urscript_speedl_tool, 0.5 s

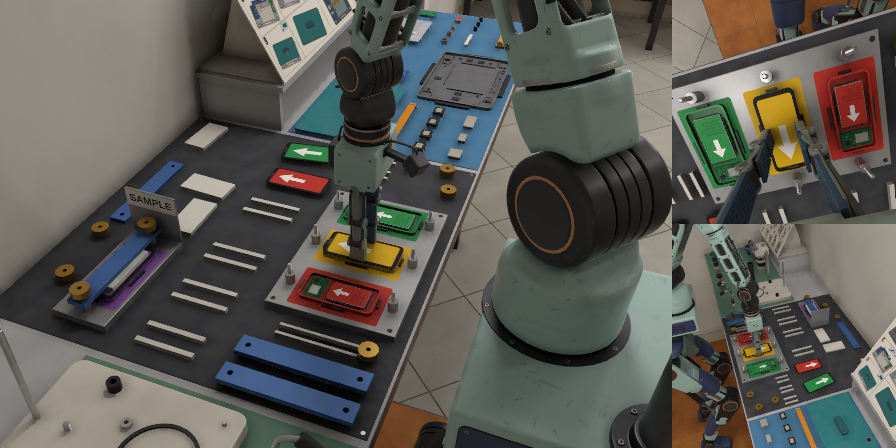R 41 652 795, 0 100 0, -37 0 -93, 33. Base. Camera 1477, 0 62 79, 100 0 0

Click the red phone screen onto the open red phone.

speedl(in_tool([0.001, -0.001, -0.020, 0.00, 0.00, 0.00]), a=5)
rq_move(194)
set_base([0.000, 0.000, 0.000])
